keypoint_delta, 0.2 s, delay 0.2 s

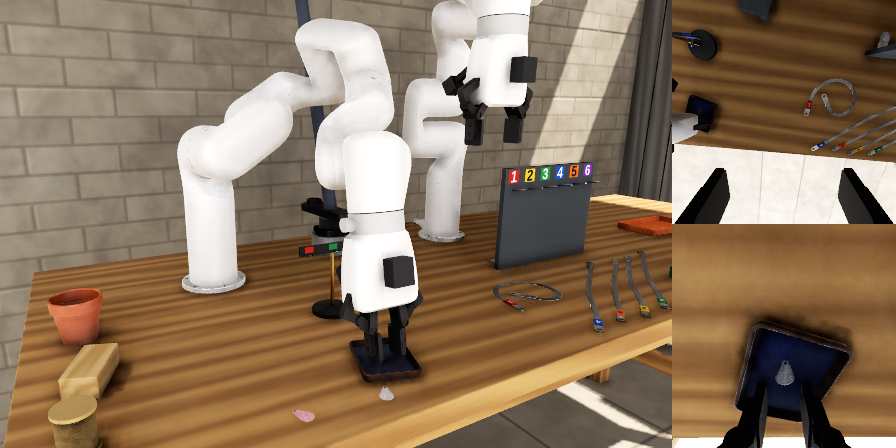R 69 308 610, 9 98 -15, 88 0 48, 30. L 255 42 789, 0 100 0, 82 0 57, 89. Camera 347, 0 23 97, 100 0 0

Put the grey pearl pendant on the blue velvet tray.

R505431487501500500501500500 L500500500
